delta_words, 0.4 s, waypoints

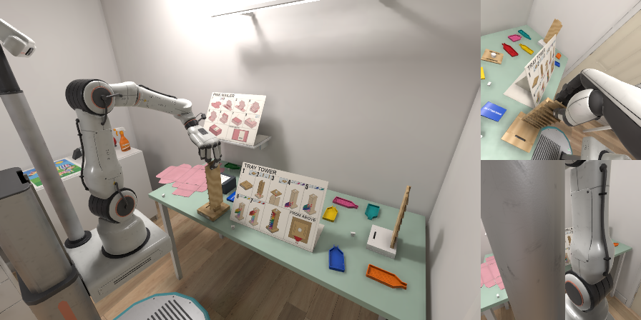R -158 468 970, 1 100 -5, 79 -4 -62, 0, tips 22 56 177, 34 77 178, 9 77 178, -14 60 79, -31 60 72. Base. Camera 1561, -2 42 91, 100 5 0

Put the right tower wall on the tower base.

R left 1 down 4 tipaway 0 close 1t503523491i497488495m499488494r500500500l501499501 B500500500
